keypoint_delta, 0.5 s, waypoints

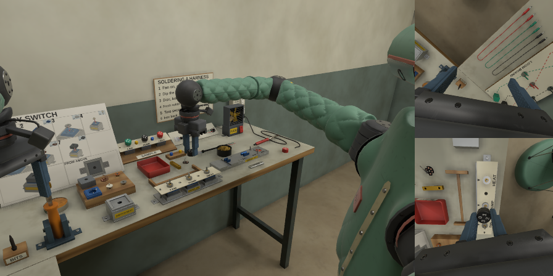R -61 389 865, 1 100 0, 78 -1 -62, 27. L -329 273 373, 0 100 0, -31 0 -95, 110. Base. Camera 535, 0 37 93, 100 1 0

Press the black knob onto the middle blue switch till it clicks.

R491519484519501482479501520 L500500500 B500500500
